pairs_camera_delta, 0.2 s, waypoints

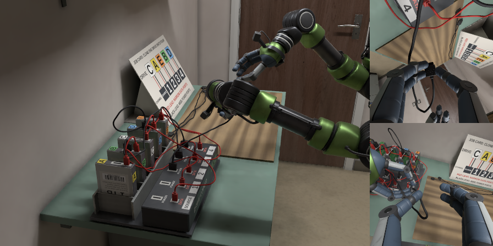R 171 -151 1257, -76 49 43, 3 -63 77, 34, tips 0 -26 145, 12 25 146, -12 25 146. L 111 -47 1245, 9 28 96, -73 -64 25, 15, tips 0 16 146, 12 -15 146, -12 -17 148. Base. Camera 690, -2 -90 -43

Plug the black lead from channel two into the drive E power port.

R: position x=+0 y=-5 z=-3 grip=+1 thumb thumb_x=+0 thumb_y=-1 thumb_z=+0 index index_x=+0 index_y=+2 index_z=+0 middle middle_x=+0 middle_y=+0 middle_z=+0 | L: position x=+0 y=+0 z=+0 rotation rx=-0.2 ry=-0.4 rz=+0.2 grip=-13 thumb thumb_x=+0 thumb_y=-8 thumb_z=-2 index index_x=+0 index_y=-1 index_z=+0 middle middle_x=+0 middle_y=+15 middle_z=-5 | base forward=+0 left=+1 turn_left=+0.0
